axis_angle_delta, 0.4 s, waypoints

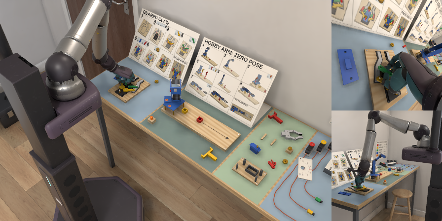R 480 172 27, 0 0 -100, 77 -64 0, 2, tips 17 34 106, 18 57 108, 7 45 63, -10 43 56, -22 42 51. Base. Camera -392 -955 1248, 50 48 -72, 67 -74 -3

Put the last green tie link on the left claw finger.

position: 0.0 0.0 -0.8; rotation: 0.22 -0.12 -0.97 0.5; gripper: 0.0; thumb: 0.0 0.3 -0.2; index: 0.1 -0.5 -0.3; middle: 0.0 0.0 0.0; ring: 0.0 0.0 0.0; little: 0.0 0.0 0.0
base: 0.0 0.1 0.0
